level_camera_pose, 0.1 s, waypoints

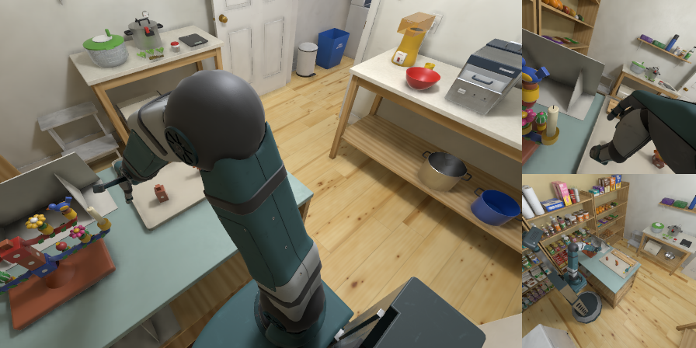R -396 564 431, -32 94 -11, -51 -8 85, 36, tips 15 12 125, 15 82 126, 6 43 74. Base. Head -40 49. Camera 776, 0 75 66, 100 0 0
R401641358468594489449492585036t500500500i500500500m500500500 B500500500 E500500

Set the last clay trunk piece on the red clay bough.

R403646364470595490451494587036t500499500i500501500
